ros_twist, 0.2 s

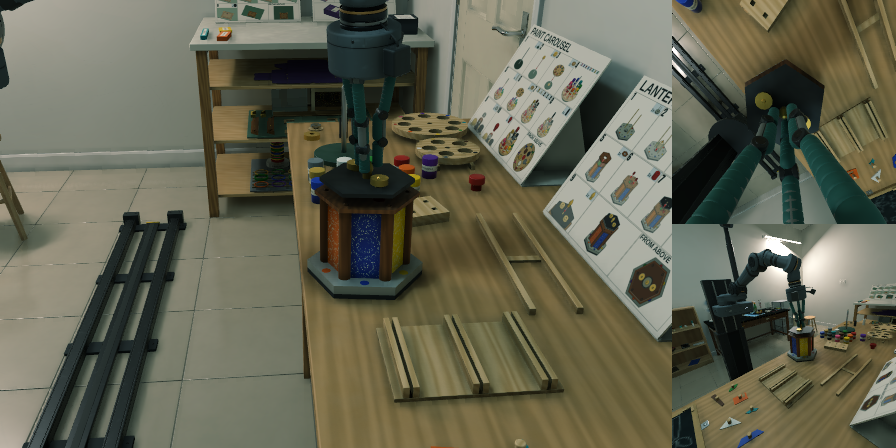R 706 164 1016, 6 9 -99, 99 12 7, 15. Base. Camera 569 -766 1360, 9 90 -43, 100 -10 0

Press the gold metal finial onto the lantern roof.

twist: {linear: {x: 0.004, y: -0.004, z: -0.014}, angular: {x: 0.00, y: 0.00, z: 0.00}}
gripper: {position: 0.000}
cmd_vel: {linear: {x: 0.000, y: 0.000}, angular: {z: 0.00}}
